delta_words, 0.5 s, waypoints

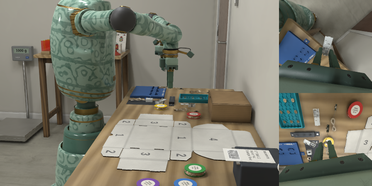R 130 329 1486, 0 100 0, 8 0 -100, 17. L 143 330 1923, 1 100 -1, 91 0 41, 22. Base. Camera 1252, 0 24 97, 100 0 0

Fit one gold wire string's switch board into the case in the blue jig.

R close 17 L left 18 down 2 near 49 cw 33 close 8 B500500500
